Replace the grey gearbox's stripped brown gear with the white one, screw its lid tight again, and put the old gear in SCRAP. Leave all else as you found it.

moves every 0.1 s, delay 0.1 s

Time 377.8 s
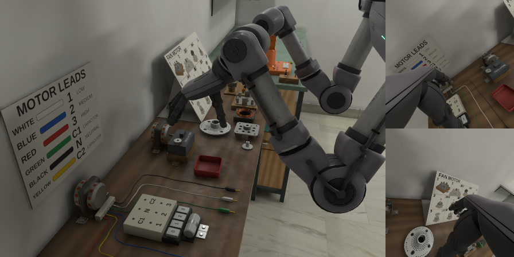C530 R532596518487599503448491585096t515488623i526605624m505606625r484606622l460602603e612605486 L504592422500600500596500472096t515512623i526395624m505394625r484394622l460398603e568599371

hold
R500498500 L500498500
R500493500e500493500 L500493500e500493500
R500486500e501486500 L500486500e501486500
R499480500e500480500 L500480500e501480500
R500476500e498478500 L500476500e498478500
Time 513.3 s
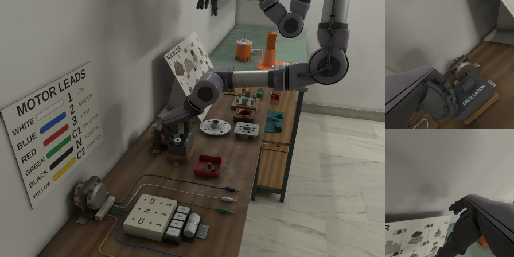C530 R514559605487599503448491585096t515488623i526605624m505606625r484606622l460602603e594568574 L488636471500600498589500454016t515470624i522438625m505439624r488458556l472460551e586568452

L500501500501558499500
L500501499501559498500
L500501499501558498500
L500501499500559499500
L501501499500559499500
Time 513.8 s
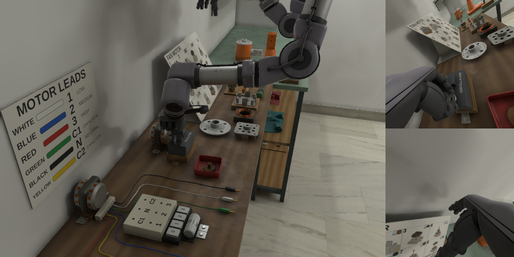C530 R514559606487599503448491585096t515488623i526605624m505606625r484606622l460602603e595568574 L487636470499600499506499400016t516470624i522438625m505440624r488458556l472460551e562562446

L500501499500559498500
L500501499499558498500t499478492i499513496m500507497r500499500
L501501500499557499500
L501501500499549499500
L501500500499540499500
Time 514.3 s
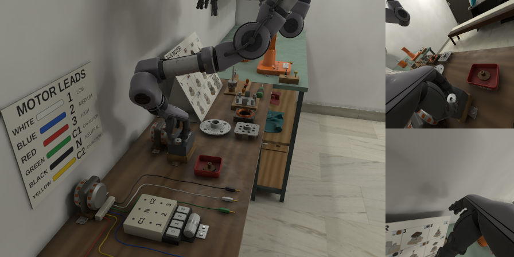C530 R514559606487599503448491585096t515488623i526605624m505606625r484606622l460602603e595568574 L487636470499600501417500444016t515469624i522437625m505439625r488457556l472460551e537555467

L501500500499524500500
L501500500499510500500
hold
hold
Lt502482494i499512496
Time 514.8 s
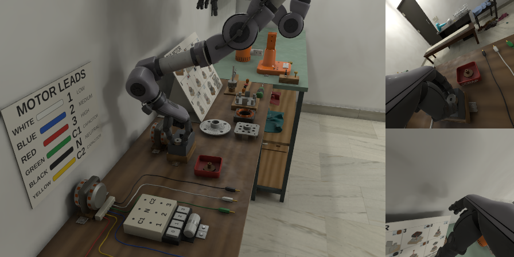C530 R514559606487599503448491585096t515488623i526605624m505606625r484606622l460602603e594568574 L488636470500600500402500480016t514469624i522437625m505439625r488457556l472460551e532552475

L500500500500499500500t501492498i500505499m500503499
L500499500500497500500t501500500i500499500m500499500
L499497500500493500500t500501500
L499495500500482500500i500499500m500499500
L499494499500471500500i500499500m500499500
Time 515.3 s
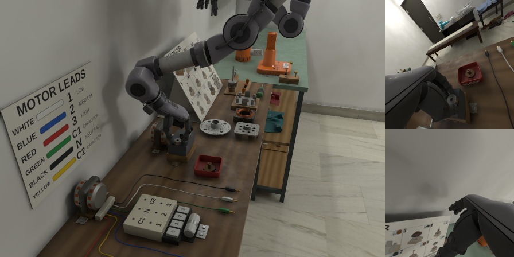C530 R514559606487599503448491585096t515488623i526605624m505606625r484606622l460602603e594568574 L487635470500600500405500468020t514472624i522435626m505437625r488457556l472460551e533552473

L500496499500458501500t500502500i500498500m500498500
L500499499500448501500t500504500i500496500m500496500
L501500499501444500500t500503500
L501500500501443500500i500497500r500501501l500500501
L501500501501443501500m500498500r500502505l500501504
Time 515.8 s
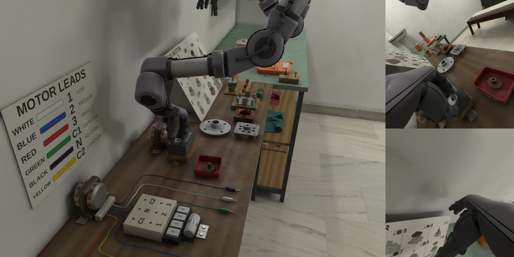C530 R514559605487599503448491585096t515488623i526605624m505606625r484606622l460602603e594568574 L487634470500600498466498406027t514475624i522431626m505433625r488457556l472460551e551560453

L501500501501443501500t501500500r500501505l501503505
L501500501501441501500i500500499r500501505l501502506
L500500501501441501500r500501505
L500500502501442501500r500501504l500500503
L500500501501443502500r500501503l500500502
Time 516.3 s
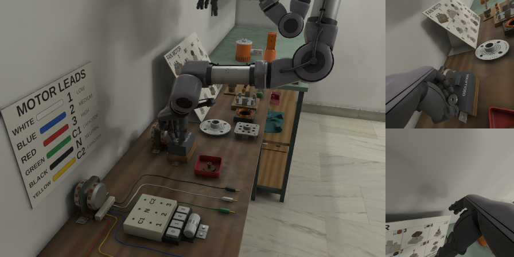C530 R514559605487599503448491585096t515488623i526605624m505606625r484606622l460602603e594568574 L488634470502600499562498422028t515475624i522431625m505431625r489460564l473462558e578565444

L500500501500443502500
L500500501500443502500r500500501
L499500502499443501500
L499500501499443501500
L499499502499443501500
